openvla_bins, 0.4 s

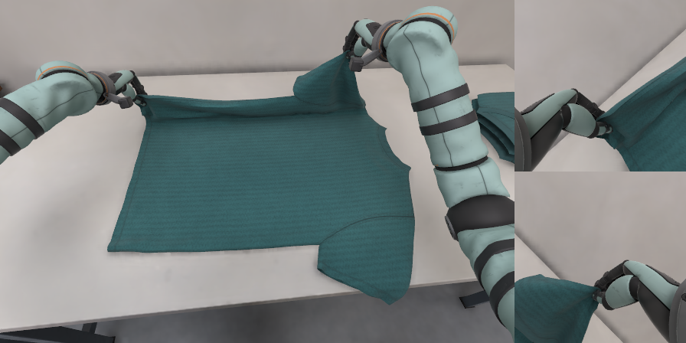R 207 -264 556, -9 14 99, -11 -99 13, 0, tips 12 39 102, 18 44 104, 3 45 103. L -290 -184 624, 16 30 94, -2 95 -30, 0, tips 13 -30 106, 19 -42 105, 4 -39 105. Base. Head -5 38. Camera 1270, 2 -62 -78

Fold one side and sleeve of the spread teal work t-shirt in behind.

130 166 115 128 128 128 0 128 128 128 128 127 128 128 128 128 130 143 120 141 125 128 0 128 128 128 128 128 128 128 128 128 128 128 128 128 128
